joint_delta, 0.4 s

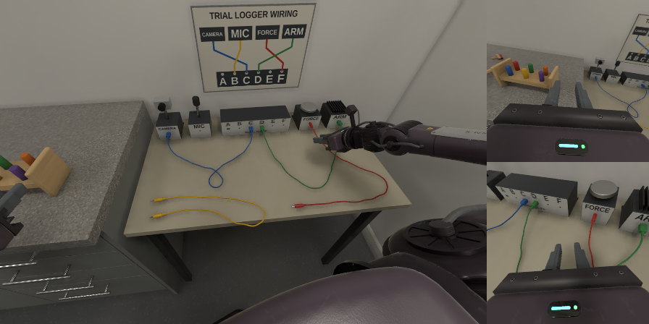R joints 41 101 -74 98 -5 6 -90, 514 -547 89, 79 6 -62, 8 -100 0, 24. L joints -26 54 28 142 -27 -31 -107, 506 261 277, 95 -20 -23, -20 -98 1, 29. Torso joints 685. Base. Head -26 48. Camera 124 -36 595, 60 -30 -74, -44 -90 0

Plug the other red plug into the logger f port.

R474550467522547666392500 L502502501500498500504500 T499 B500500500 E501500
